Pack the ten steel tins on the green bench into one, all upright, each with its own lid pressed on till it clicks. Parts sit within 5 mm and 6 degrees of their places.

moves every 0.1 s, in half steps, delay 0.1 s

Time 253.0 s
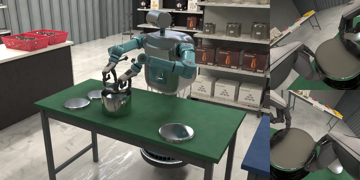C521 R460657685515597481421500438046t512505624i514587625m506544565e462628780 L482657658485597518578500562042t511492624i514412625m506457566e579627664

hold
hold
hold
R502516499 L494518508
R498534501 L490534509
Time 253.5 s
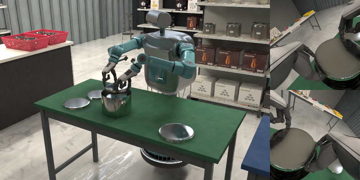C521 R460657685515597481421500438046t512504624i513586625m506545566e462628780 L481657658485597518578500562042t511492624i514412625m506457566e579627664

R500528500 L492528508
hold
L497500505
hold
R505500496
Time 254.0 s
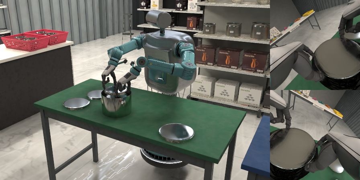C521 R459662685515597481421500438046t513504624i513586625m506545566e462631781 L480662659485597518578500562042t511492624i514412625m506457566e579630664

R505508496 L497508505
R507516496 L499516504
R507518496 L499520504
R507516496 L497518505
R505508496
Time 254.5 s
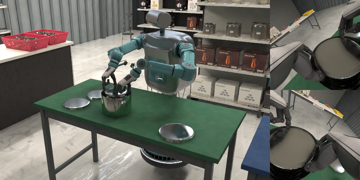C521 R459665685515597481421500438046t513504624i513586625m506545566e462632781 L480665658485597518578500562042t511492624i514412625m506457566e579631664

R505502496
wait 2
R504498499t502504500i501496500 Lm500499499
Rt501501500i501499500 L499504504t504499501i501501501m500500501
R502496501t500499500i500501500 L501502504t503506501i501496501m500500505
R502492501t500498500i500501500 L501498502t503510501i501492500m500500506
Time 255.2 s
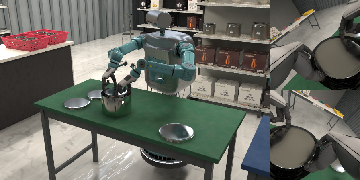C521 R459666685515597481422500438046t513505624i514587625m506545566e462633782 L481665658485597518578500562043t512492624i514411626m506456566e579631665

R501480504t500497500i500501500 L502486501t503511500i501492499m500500506
R497470505t500496500i500502500 L504472499t504508499m500500504
R495476504t501492500i501509500m500499504 L503476497t501503500i500498500
R498492501t501495500m500500506 L501490498
Rt501497500i501505500m500500506 Li500501500
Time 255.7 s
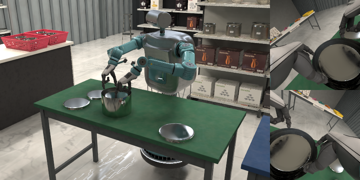C521 R459661686515597481422500438055t514498624i514594625m506544568e461631782 L481661658485597518578501562059t515504624i515403625m506456574e580630664

Rt501500500m500500504 Lt500499500
Rm500499503
hold
Rm500500501
R502500499 L502500499
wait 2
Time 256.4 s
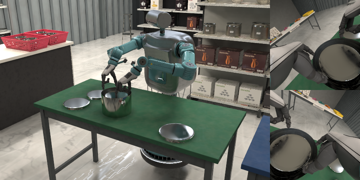C521 R459661686515597481422500438057t515497624i515596625m506543574e461631782 L481661658485597518578501562057t515503624i515404625m506456574e580630664

hold
R506514492t500506500i500494500 L494514508t500496500i500506500
R511526487t501508501i501491501 L487528514502500499500
R512534482t500502500i500497500e511500489 L483536515t500496500
R510534483t500505500i501495500e507490490 L485534513i500503500
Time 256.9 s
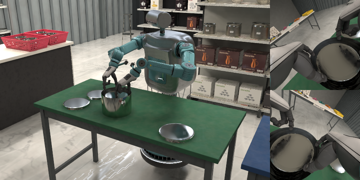C521 R460664684515597481422500438050t515502624i515591625m506544574e463632781 L480664660485597519578500562052t515500625i515409625m506456574e579631665

R507532490t499500500i500501500e503490495 L493534510t500494501i500507501m500500499
R503532497e498496501 L499532504t500499500i500499500m500500501
R502530499t501500500e498502501 L501532502t500498500i500499500
Lt501500500i500499500m500500501
Lt501499500i500499500
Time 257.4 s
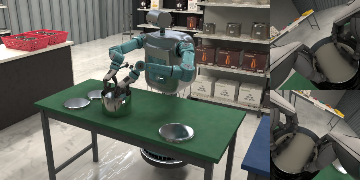C521 R462668682516597481422500438048t515504624i515591625m506544574e463629779 L478668661485597520579500562049t514498624i515410625m506456575e577633665

R501526498 L500526500
R499512498t501499500e496494501 L500514500t502498500
R498494501e492478502 L499496498
R490474509t501498500i500499500e484474511 L507474488t502498500
R484456519t500499500 L517456479498498501500
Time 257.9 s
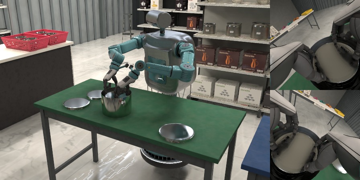C521 R461668682516597482422501438048t515504624i515591625m506544574e463627780 L478668661486597520579499562048t515497624i515410625m506456575e577633665

R488466518 L515464486t500500501
R496486507 L505486495t499501500
R498500501
hold
R499496504t500498500i500503500 L499496504t500503500i500497500
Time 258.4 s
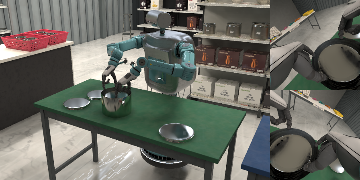C521 R459662685515597481422500438049t516503624i515590625m506544574e460623782 L480662658485597519578500562048t515497624i515410625m506456575e579630664

R487476522t500492500i500508500 L489476520t500509500i500491500
R472458543t500490500i500510500 L476456540t500510500i500490500
R457464570 L462462566e456480506
R448482589502500501500 L452484582e445486511
R444502597 L448502589
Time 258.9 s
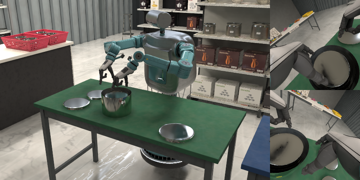C521 R453655696515597481422500438064t515493624i515601625m506544574e453621790 L475655669485597519578500563064t515507624i515399625m506456575e573628665

R443510595e456508595 L448510589
R441514595e463508599 L450514589
R442516597e472510599 L450516589
R444518597e478512600 L450518589499500498500
R443518595e486510597 L450520589
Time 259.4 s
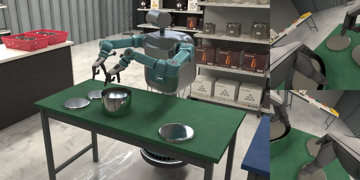C521 R438658722514597482422500438065t515493624i515601625m506544574e442624816 L461658692485597519578500563064t515507624i515399625m506456575e556628671

R445524594e494510597 L450524589
R447530592e501510593 L451530586
R447544587502500501500e507516585 L456544581
R452560580e511518578 L458560574498502501500
R460578565 L465578562
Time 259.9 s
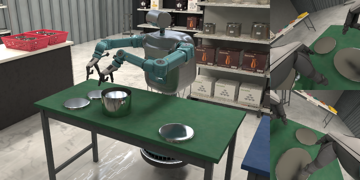C521 R423667746514597482422500438065t515493624i515601625m506544574e441627841 L449667715486597518578499562064t515507624i515399625m506456575e539631684

R470590550 L474590547
R482592532 L485590527
R490580517 L494580514
R496548507 L497548505
R500518500 L499518502
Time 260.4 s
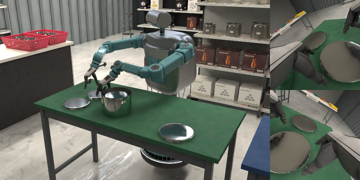C521 R418687756514598483422500438065t515493624i515601625m506544574e444634852 L444687724486597518579500562064t515507624i515399625m506456575e534642694

hold
hold
R500516500t500504500i500499500 L499514498t500497500i500502500
R502532499t500509500i500493500 L499530498t500491500i500507500e501508502
R502540499t500512500i500489500 L500538500t500488500i500511500
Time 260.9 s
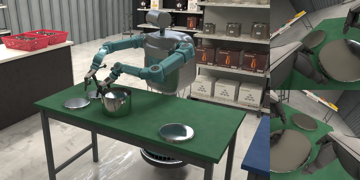C521 R418691756514598483422500438061t516495624i515599626m506544574e445636851 L443691724486597518579500562061t515505624i515401626m506456575e534644695

R503536497t499511500i500489500 L499536502t500489500i500511500
R506524492t499505500i500497500 L496524507t500498500i500502500
R507508490t500501500i500496500e497500490 L493508510t500494500i500506500m500500497
R506504492t501504500i500499500 L494504508t501493500i500506500
Rt503508500i501495500m500500497 Lm500500497
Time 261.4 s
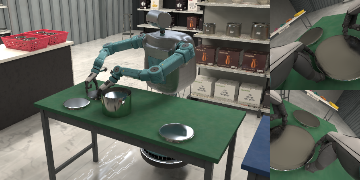C521 R419697755514598483422500438046t513505624i515589626m506544574e445638850 L443697725486597518578500562046t513495624i515411625m506456574e534646697

Lm500500497
Ri501495500m500500497 L497504505501500502500m500500497
Ri501495500m500500497 Lm500500497
hold
Rt503508500m500500497 Lm500500497
R503500495 L497500505
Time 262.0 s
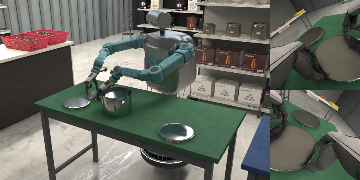C521 R419697755514598483421500438045t512505624i514587625m506544569e445638850 L443697725486597518578500562045t512495624i514413625m506456568e533646697

R503492495m500500497 L497492505
R503472495t503508500i501494500m500501498 L495470504
R505448495 L497446503
R508430492 L501430502
R509422487 L503424497e496458485
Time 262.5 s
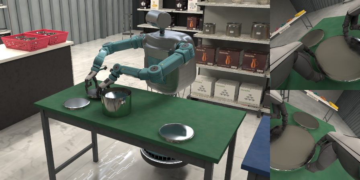C521 R419692755514598483421500438044t512507624i514588625m506544566e444636850 L442692725486597517578500563044t512494624i514412625m506456566e533644696

R511420480 L506420490
R518422474 L510420483
R523426464 L516426475
R528432457 L521432465
R531440448e489474451 L526440458
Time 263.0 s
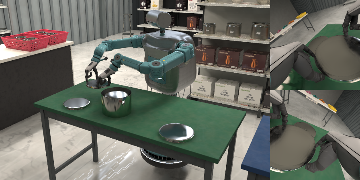C521 R421673750513598483421500438044t512507624i513588625m506545566e442630847 L445672720486597517578500563044t512494624i514412625m506456566e534635690

R536446442t504507501 L530448452
R538456435m500499501 L533458445e537476461
R541466432 L535466440
R543474430 L537474438
R544480428t504508500i502493501 L539482437
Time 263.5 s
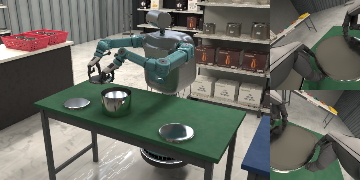C521 R429660736513598483421500438043t512507624i513588625m506544566e440625832 L453660706486597517578500563044t512494624i514412625m506456566e544629680

R544484426498500499500m500501499 L538484435
R544486428 L538486435
R544486428 L538488435
R544486428e519484426 L539488437e551490473
R546488425 L538488435e551488475
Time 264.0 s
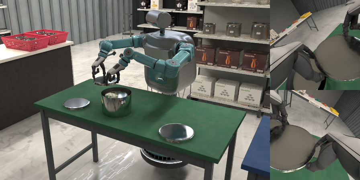C521 R440657718514598483421501438043t512508624i514588625m506545566e443624813 L463657688486597518578500563044t512494624i513412625m506456566e557628671

R546488427 L538488435
R546490427 L538492435
R546494427 L539496437
R546500427 L538500435
R544506428 L539508437
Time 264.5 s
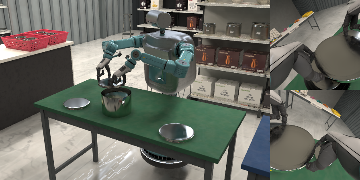C521 R450655700514598483421501438043t511508624i514588625m506545566e450621795 L474655670486597518578500563044t512494624i513412625m506456566e570627666

R539522437 L531522448
R530534452 L524534460
R519526472 L511526480t503493500i502506500m500499499
hold
hold
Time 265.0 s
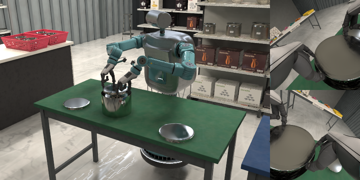C521 R457660686514598483421501438043t511508624i514587626m506545566e459623783 L482661656486597518578500563044t512493624i513412625m506456566e579630664

Li502508500
R505500496
R506506500e499496502 L500506508
R509514502 L501514512
R507516502 L499518511
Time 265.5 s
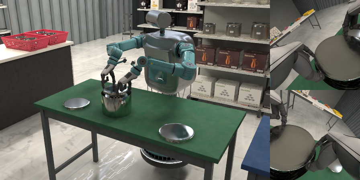C521 R458661687514598483421500438043t511508624i514587626m506545566e459623783 L482661656486597518578500563043t512492624i513413625m506455565e580630664

R506516498 L498516509i502506501m500500501
L496508507i502505501m500501502
L498502507t503495501
Lt503494500i502507500
Li502508500
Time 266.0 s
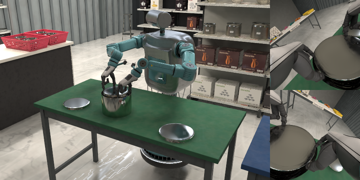C521 R458664687514597483421500438042t511509624i514587626m506545566e459624783 L482664657486597517578500563043t512492624i513412625m506456566e580631664

Lt503493500m500500499
hold
Lt503494500
Lt503495500i502507500
Lm500500501
Li502506500
Lt503496501
Li502505501m500500501
R504498499t504504500i501495500m500499501 Lt503498501i502504501m500500502
R504498501t504497501i501502501m500499504 L500500506t503504500i502498501m500500504
R502496501t503490500i501508500m500500506 L499498504t502510500i501492500m500500506
R502496501t503488500i501510500m500500506 L501496502t502511500i501491500m500500505
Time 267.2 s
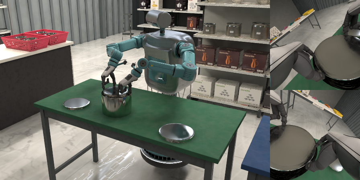C521 R458664687514597482421500438043t512508624i514588626m506544568e459624784 L482664657486597518578500563043t513493625i514412626m506457570e580631664

R501486502t504487500i501511499m500500505 L502488499t503513499i501490499
R497472505t504487499i501511498 L503474497t503512499
R497472505t501495499i500503499 L503472497t501505499i500499500
R499486502t499500500i500499500 L502486499t500499500
Rt499502500
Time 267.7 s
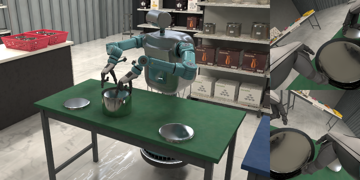C521 R458660688514597482421500438063t516494624i515600625m506544574e458622784 L483660657486597518578500562062t516506624i515402625m506456574e580629664

hold
R500500500i500499500 Lt500498500i500501500
R503506495t500506500i500494500 L497504503t500494500i500506500
R506516490 L492512508
R509522487t500506500i500495500 L489520511499500498500t499495500i500505500
R510522485t500504500i500496500 L489522511t499495500i500504500
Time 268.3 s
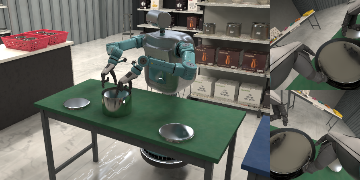C521 R458661687514597482422500438053t515500624i515593625m506544574e459623783 L482661658486597518578500562052t516499624i515408625m506456574e580630664

R510522485501498502500t500509501i500491501m500500498 L489522511t500491501i500508501m500500498e492502500
R512522484t500501500i500499500m500500501 L489522513t500499500i500501500m500500501
R507524490500500500500m500500501 L491524511t500502500i500498500m500500501
R505530495m500500501 L495530505
R502530499t500498500 L501530502t500503500i500497500
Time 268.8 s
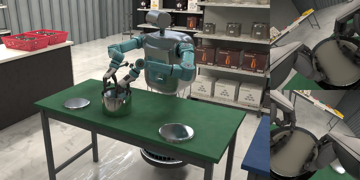C521 R461666683514598483422500438046t515505624i515588626m506544574e462626780 L479666661486598517578500562045t515494625i515412626m506457574e577631665

Rt501497500i500501500 Lt501503500
hold
Lt502504500
R501518498t501496500i500501500 L502518499
R501502498e498492501 L501502498t502505500
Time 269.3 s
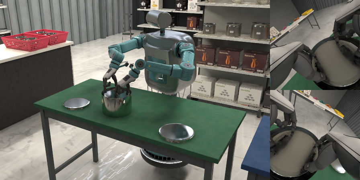C521 R461667684514597483422500437046t515505624i515589625m506544575e462626780 L479666661487597518579499562046t514494624i515410626m506456574e577632665

R497484503t501495500 L504484493
R491466513i500502500 L511464487
R486456518t499500500i500501500 L514454484t500499500
R486460518t500502500 L514460484t499498500
R489472511t500502500i500499500 L509474487
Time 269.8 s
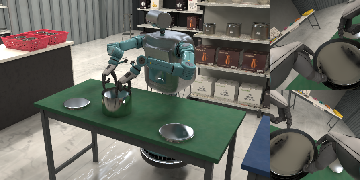C521 R460661686514598483422500438051t516501624i515591625m506544575e460623782 L481661659487598518578500562051t516499624i515409626m506456574e578629664

hold
Rt500501500 L501498498
hold
hold
B502496503
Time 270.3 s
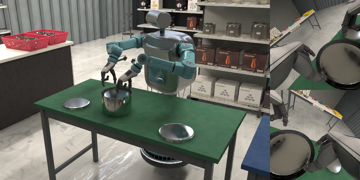C521 R458657687514597483422500438049t515503624i515590625m506544575e459621783 L482657657486598518578500562049t515497624i515409626m506456574e579628664

B508486510
B517474520
B525463528
B529456533
B530454535
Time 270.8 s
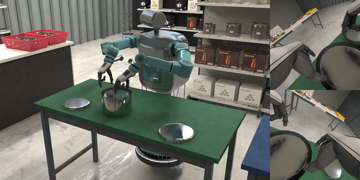C521 R452657684515598484426500433049t515503624i515590625m506544575e448621781 L478657656485597517574500567049t515497624i515409626m506456574e575628668

B528457533
B524464527
B517475519
B508488510
hold
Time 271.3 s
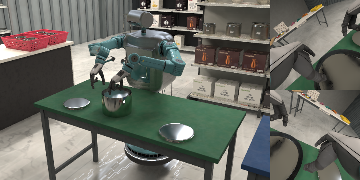C521 R441658680517597485433500425049t515503624i515590625m506544575e427621775 L470657654484598515567500574049t515497624i515409626m506456574e565628677

hold
hold
hold
hold
hold
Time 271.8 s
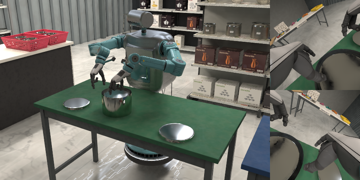C521 R442658680517597485434500425049t515503624i515590625m506544575e426621774 L471657654484598515567500574049t515497624i515409626m506456574e565628677

R471488516t500497500i500504500 L475488515t500504500i500496500
R441480535t500491500i500509500 L446480530t500510500i500491500
R418486548t500490500i500510500 L424488542i500491500
R411504554 L417504546
R407514555e447510564 L415512546
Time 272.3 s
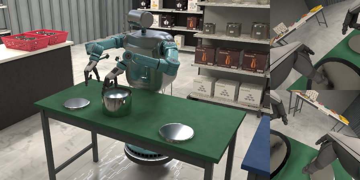C521 R431655686516597485433500425061t515495624i515599625m506544575e419621781 L461655659484598515567500574062t515506624i515400626m506456574e556627678

R405516555e452508565 L414516549
R405518555e458510566 L414518549
R407522555e465514562 L413522547
R409526552e471514560 L415526546
R411534552 L420534547
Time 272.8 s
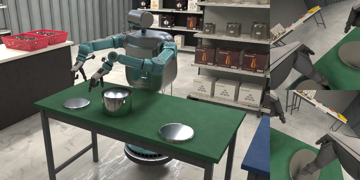C521 R404660702517597485434500425065t515493624i515601625m506544575e407624798 L436660673484598515567499574063t515507624i515401626m506456574e535628683

R416548548 L425550544
R423562544 L432564538
R439580536 L444578530e453526540
R454590527 L457588524e465532537
R470590519 L473590516e478538531
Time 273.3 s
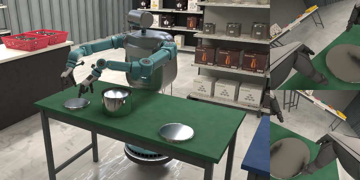C521 R385676713517597485434500425065t515493624i515601625m506544575e403631811 L418676683484598515567499574063t515507624i515401626m506456574e517633694

R484578511 L488578508e488536524
R495546504 L496546501e497520511
R500516500 L500516500e501508504
L500502500e502502499
Le502500499
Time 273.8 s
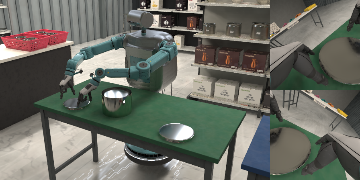C521 R382689715517597485434500425065t515493624i515601625m506544575e404638813 L416689685484598515567500574063t515507624i515401626m506456574e514639699

hold
hold
hold
R501516498t500507500i500496500 L500514500501500502500t500494500i500503500
R501532498t500512500i500490500 L500530500t500489500i500508500
R502542499t500512500i500489500 L500540500t500489500i500508499
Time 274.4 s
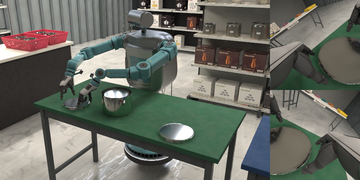C521 R382690715517597485434500425062t515494624i515599626m506544575e404638812 L416690685483597515567500574061t515506625i515402626m506456574e514640700

R502538499t500506500i500490500 L496536501t500490500
R509524493t500505500i500496500m500500499 L491524507t500496500i500505499
R511510489t500508500i500495500m500500497 L488508510t500496500
R510504491 L490504509m500500499
Ri501495500m500500497 Lt503493500i501506500m500500497
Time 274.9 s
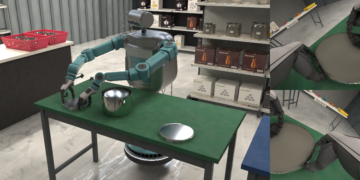C521 R383697714516598486433500426045t512505624i514587625m506544573e406642811 L415697686483597515567500575045t512495624i514412625m506456574e512643703

Rt503508500m500500497
Rm500500497 Lm500500497
Rt503509500m500500497 Lt504492501i501506501m500500497
hold
Ri502494500m500500497 Lm500500497
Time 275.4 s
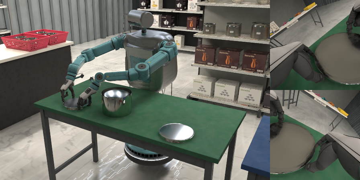C521 R383697714516598486433500426045t512506624i514587625m506544568e406642811 L415697686484597515566500575045t511495624i514413625m506456570e512643703

R507500494 L495500505
R507492494 L495494505i502506500m500500497
R506470492e494482502 L495472505
R507446494e490470503 L496446507
R513426494 L502424506
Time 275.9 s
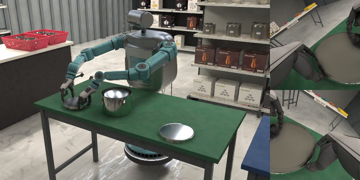C521 R383693714516598486433500426043t512507624i514587625m506544566e405640811 L415693685483598515566500575044t511494624i513413625m506456566e512642702

R516418491 L505416503501500502500
R523414487 L514414498e515460473
R533416485 L522416496e522460469
R545420481t504506501m500500501 L533422493
R556428476i502494501 L544430488
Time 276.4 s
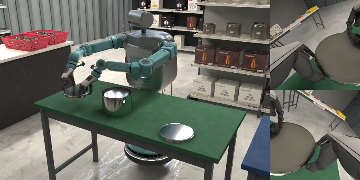C521 R386675713516598485433500426043t511508624i514588625m506544566e403631811 L418675684483597514566501575044t511494624i514413625m506456566e516633695

R565438472 L554438485
R572448470t504507500 L562446483
R578458468t504508500i501493500 L567458479
R584466466499500498500m500500499e515480463 L570468476
R586474466i502493500e518482460 L575476477
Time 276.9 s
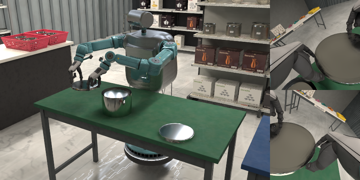C521 R403660706516598485433500426043t511508624i513588625m506544566e404626804 L435660677483597514566501575044t511494624i513413625m506456566e530629685

R586478466e521486457 L577480477
R588482465e525490454 L577482477
R588484465e526490453 L576484475
R588484465e530490452 L576484475
R588484467e534490451 L577486477
